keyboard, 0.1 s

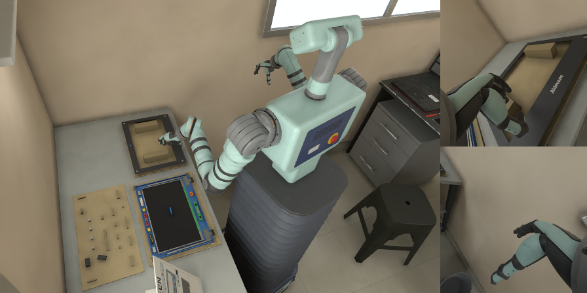R 295 944 1353, 0 100 0, -59 0 81, 81, tips 13 -10 103, 18 89 104, 3 90 105. L -127 1126 1029, -3 99 16, 100 3 0, 31, tips 13 -9 91, 13 -70 91, 5 -36 63. Base. Camera 2005, 7 73 68, 100 -9 0

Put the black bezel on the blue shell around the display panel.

L> a2 w19 i1 q4
